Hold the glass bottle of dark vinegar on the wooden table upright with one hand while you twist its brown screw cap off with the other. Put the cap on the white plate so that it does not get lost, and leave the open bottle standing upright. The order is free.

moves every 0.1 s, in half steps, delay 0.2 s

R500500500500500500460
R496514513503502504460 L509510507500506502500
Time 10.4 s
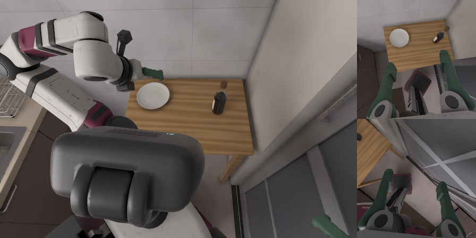C560 R569606238530593523545508411100e560579172 L469608346520581555597477497100e402576331

R492538531508504511460 L523526519499514504500
R489558550510506517500 L537542531499522504500
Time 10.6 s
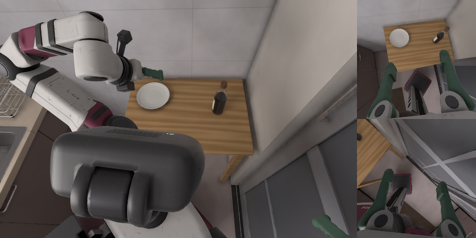C560 R569607239529593524544509411099e560579172 L470609346521581555597478495100e402576332

R487572563515506522460 L548554540499528504500
R483580567520506523468 L550560541499530504500
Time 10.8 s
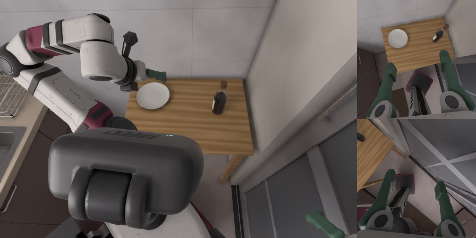C560 R568614244524593526541515410084e560578173 L473613349524582553597480488100e405578338

R481582563524508525500 L552560539499532504500
R480580555528508526500 L550562537500532502500
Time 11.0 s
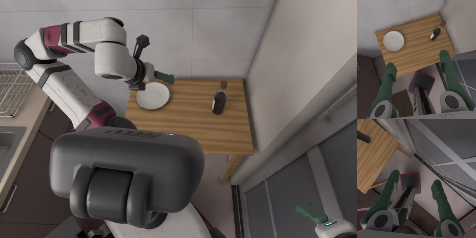C560 R566623252516593532537524410067e562578175 L479620354528583549596481477100e408582345

R479574548530506526500 L548562536500532500500
R482566543530504524500 L548564536502534498500e509548531
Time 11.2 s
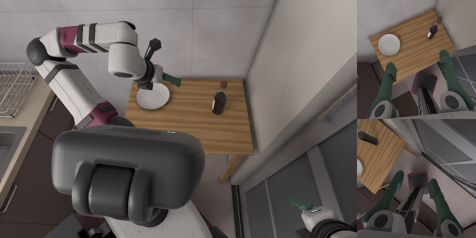C560 R564632258508591540531536412052e566580176 L484627359532583545592483466100e410587350

R484560541529504522500 L546566540501534496500e503546522
R484552533531504522500 L542566538503532493500
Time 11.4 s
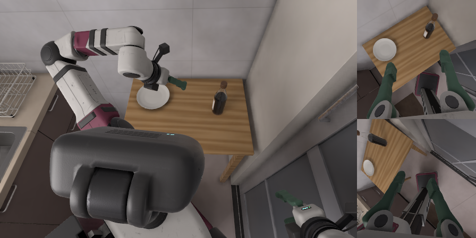C560 R562639262501587550526548416052e570585176 L490634362538583540587482454100e411593354

R484546529531504520500 L540566537503532492500
R487540524531504518500 L537568535505532491500
